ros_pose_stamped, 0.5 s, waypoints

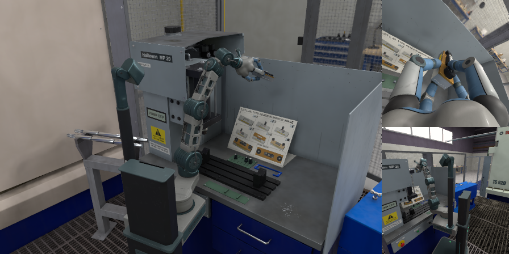R 626 -205 601, 77 -45 -46, -50 -86 0, 33, tips 0 -26 157, 21 0 158, 0 26 157, -26 0 164. Base. Camera -967 -645 1034, 80 43 -42, 46 -89 -4
pose: {position: {x: 0.6260, y: -0.2049, z: 0.6008}, orientation: {x: 0.824, y: -0.221, z: 0.503, w: 0.137}}
gripper: {position: 0.0331}
thumb: {thumb_x: 0.0000, thumb_y: -0.0260, thumb_z: 0.1573}
index: {index_x: 0.0207, index_y: 0.0000, index_z: 0.1580}
middle: {middle_x: 0.0000, middle_y: 0.0260, middle_z: 0.1569}
ring: {ring_x: -0.0265, ring_y: 0.0000, ring_z: 0.1637}
base: {forward: 0.0000, left: 0.0000, turn_left: 0.000}

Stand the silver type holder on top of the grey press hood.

pose: {position: {x: 0.5921, y: -0.1101, z: 0.6876}, orientation: {x: 0.773, y: -0.155, z: 0.603, w: 0.125}}
gripper: {position: 0.0185}
thumb: {thumb_x: 0.0000, thumb_y: -0.0004, thumb_z: 0.1444}
index: {index_x: 0.0073, index_y: 0.0000, index_z: 0.1517}
middle: {middle_x: 0.0000, middle_y: -0.0134, middle_z: 0.1309}
ring: {ring_x: -0.0098, ring_y: 0.0000, ring_z: 0.1579}
